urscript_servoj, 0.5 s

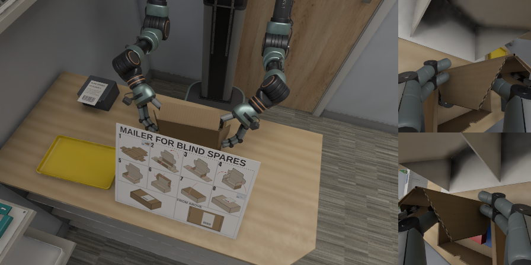R joints 24 0 86 39 -70 102, 671 -101 139, 58 59 -56, 4 -71 -70, 40, tips 0 -28 145, 12 28 146, -12 31 146. L joints 25 2 85 42 -70 101, 672 111 137, 56 -60 -57, -6 -71 70, 41, tips 0 29 145, 12 -28 146, -12 -31 146. Torso joints 741. Base. Camera 1144 133 905, -52 -10 -84, -22 98 1
servoj([0.4172, 0.0057, 1.5095, 0.6889, -1.2158, 1.7872]) # right
rq_move(173) # right
set_thumb([0.000, -0.028, 0.145]) # right
set_index([0.012, 0.028, 0.146]) # right
set_middle([-0.012, 0.031, 0.146]) # right
servoj([0.4316, 0.0369, 1.4863, 0.7313, -1.2268, 1.7635]) # left
rq_move(171) # left
set_thumb([0.000, 0.029, 0.145]) # left
set_index([0.012, -0.028, 0.146]) # left
set_middle([-0.012, -0.031, 0.146]) # left
set_torso([0.741])
set_base([0.000, 0.000, 0.0000])

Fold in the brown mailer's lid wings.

servoj([0.3539, 0.0028, 1.5766, 0.7303, -1.2035, 1.7484]) # right
rq_move(150) # right
set_thumb([0.000, -0.036, 0.146]) # right
set_index([0.012, 0.035, 0.147]) # right
set_middle([-0.012, 0.035, 0.147]) # right
servoj([0.3642, 0.0408, 1.5581, 0.7788, -1.2125, 1.7190]) # left
rq_move(148) # left
set_thumb([0.000, 0.036, 0.145]) # left
set_index([0.012, -0.035, 0.146]) # left
set_middle([-0.012, -0.035, 0.146]) # left
set_base([0.000, 0.000, -0.0005])
